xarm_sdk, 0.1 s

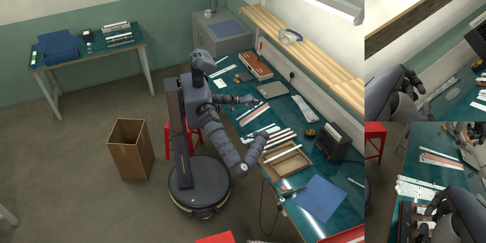R 388 -169 807, 1 1 -100, 16 99 1, 5, tips 17 33 106, 18 61 108, 6 44 74, -10 40 66, -21 39 60. L 470 102 892, 69 -11 -71, -70 12 -70, 8, tips 17 -31 107, 18 -63 108, 7 -44 74, -10 -40 66, -21 -39 59. Base. Camera -104 -1379 2293, 1 72 -70, 99 -11 -10
right.set_servo_cartesian([387.8, -168.7, 806.7, 179.2, 0.4, 170.5])
right.set_gripper_position(41)
right.move_thumb(17.2, 32.8, 106.4)
right.move_index(17.9, 61.0, 107.9)
right.move_middle(6.2, 43.8, 74.2)
right.move_ring(-9.9, 39.9, 66.3)
right.move_little(-21.3, 39.1, 60.0)
left.set_servo_cartesian([469.7, 102.4, 892.4, -135.3, 0.3, -99.3])
left.set_gripper_position(67)
left.move_thumb(17.0, -30.5, 106.9)
left.move_index(17.8, -62.6, 107.6)
left.move_middle(6.6, -43.7, 74.1)
left.move_ring(-10.2, -40.2, 65.9)
left.move_little(-21.3, -39.3, 59.3)
base.move(0.0, 0.0, 0.0)

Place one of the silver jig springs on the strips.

right.set_servo_cartesian([379.7, -172.4, 803.1, 178.3, 0.0, 158.6])
right.set_gripper_position(43)
right.move_thumb(17.2, 32.6, 106.4)
right.move_index(18.0, 60.9, 108.1)
right.move_middle(6.1, 43.9, 74.6)
right.move_ring(-9.9, 40.4, 66.1)
right.move_little(-21.0, 39.5, 59.8)
left.set_servo_cartesian([469.7, 102.5, 892.5, -135.3, 0.3, -99.3])
left.set_gripper_position(69)
left.move_thumb(17.0, -29.8, 106.8)
left.move_index(17.7, -62.1, 107.5)
left.move_middle(6.5, -43.8, 74.3)
left.move_ring(-10.3, -40.5, 65.3)
left.move_little(-21.7, -39.2, 59.3)
